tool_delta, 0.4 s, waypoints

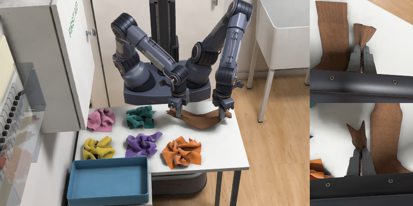R 49 1230 1308, 0 100 0, 53 0 85, 3. L 241 1229 1288, 0 100 0, 38 0 -93, 4. Base. Camera 2169, -3 66 75, 100 5 0

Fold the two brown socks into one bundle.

R519528501500501500499 L512469501500501500498 B501501500
